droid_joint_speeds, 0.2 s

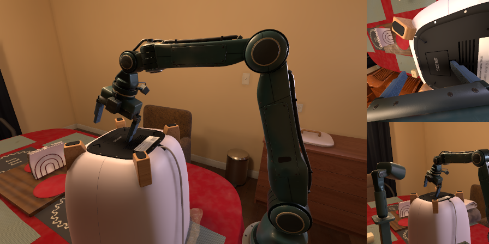R joints -6 11 88 -4 56 -92, 503 61 1195, 42 8 -91, -89 -18 -42, 110. Camera 64 418 1407, 44 -83 -34, -88 -47 0

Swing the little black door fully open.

[0.00, 0.03, 0.04, 0.01, -0.07, -0.01, 0.00]
